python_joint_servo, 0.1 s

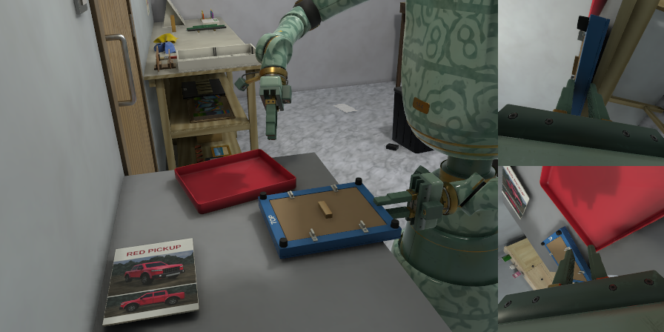R joints 62 49 -79 108 -121 53 63, 466 -110 122, 23 57 -79, -30 -73 -62, 24. L joints 4 31 -80 93 -65 -94 -122, 305 127 20, 100 -5 0, 0 -3 -100, 23. Torso joints 361. Base. Camera 716 830 506, -18 -88 -43, -97 23 -6
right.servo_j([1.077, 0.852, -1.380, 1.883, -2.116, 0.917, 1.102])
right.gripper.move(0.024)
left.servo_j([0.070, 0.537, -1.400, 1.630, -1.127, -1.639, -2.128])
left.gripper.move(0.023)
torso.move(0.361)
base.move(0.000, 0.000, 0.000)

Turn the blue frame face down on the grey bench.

right.servo_j([1.076, 0.853, -1.380, 1.883, -2.115, 0.915, 1.101])
left.servo_j([0.071, 0.519, -1.402, 1.581, -1.141, -1.647, -2.127])
left.gripper.move(0.000)
